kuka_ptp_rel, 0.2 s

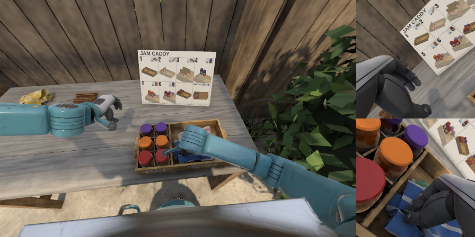R joints 34 19 -63 117 14 -102 67, 352 -48 848, -25 0 -97, 97 0 -25, 0, tips 16 37 126, 21 52 126, 8 51 126. L joints 108 56 -128 130 18 -59 100, 485 218 983, 26 -2 -97, -96 8 -26, 40, tips 15 -19 124, 21 -74 126, 4 -75 125. Torso joints 346. Base. Camera 129 -6 1394, 60 -5 -80, -8 -100 0

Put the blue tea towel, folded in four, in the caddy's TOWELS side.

R: PTP_REL {A1 1.34, A2 0.67, A3 -0.65, A4 -1.22, A5 0.25, A6 2.21, A7 0.44}
L: PTP_REL {A1 0.23, A2 0.09, A3 0.03, A4 0.20, A5 0.19, A6 -0.10, A7 -0.12}
L: GRIP(40.2)
SET_torso({t1 -1.1})
